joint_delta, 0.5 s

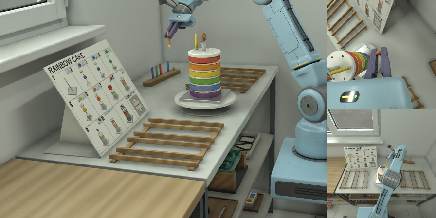R joints 32 27 10 74 -108 -96 -65, 611 -115 258, 32 65 -69, 89 -46 -2, 8. Torso joints 338. Base. Camera -19 1576 570, 35 -88 -31, -94 -35 -5

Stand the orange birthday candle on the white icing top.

R527392548638555382431498 B500500500
